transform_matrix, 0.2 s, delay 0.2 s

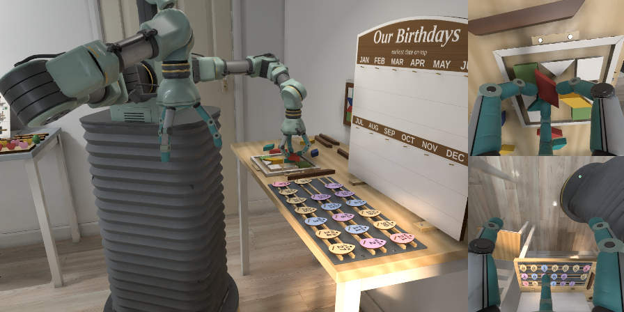R 275 -354 258, 0 0 -100, 0 100 0, 142, tips 0 -82 147, 71 41 147, -71 41 147. L 451 247 52, 0 0 -100, -60 -80 -1, 32, tips 0 26 133, 20 -12 132, -20 -12 132. Base. Camera 604 -1030 468, -28 91 -31, 96 28 -4
right matrix: -1.000 0.000 -0.002 0.275 0.000 1.000 0.001 -0.354 0.002 0.001 -1.000 0.258; gripper: 0.142; thumb: 0.000 -0.082 0.147; index: 0.071 0.041 0.147; middle: -0.071 0.041 0.147
left matrix: 0.800 -0.600 0.004 0.451 -0.600 -0.800 0.005 0.247 0.001 -0.006 -1.000 0.052; gripper: 0.032; thumb: 0.000 0.026 0.133; index: 0.020 -0.012 0.132; middle: -0.020 -0.012 0.132
base: 0.000 0.000 0.000

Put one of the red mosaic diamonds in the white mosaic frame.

right matrix: -1.000 0.000 -0.001 0.276 0.000 1.000 0.001 -0.354 0.001 0.001 -1.000 0.257
left matrix: 0.788 -0.616 -0.001 0.448 -0.616 -0.788 0.000 0.245 -0.001 0.001 -1.000 0.046; gripper: 0.017; thumb: 0.000 0.021 0.130; index: 0.019 -0.008 0.131; middle: -0.019 -0.008 0.130
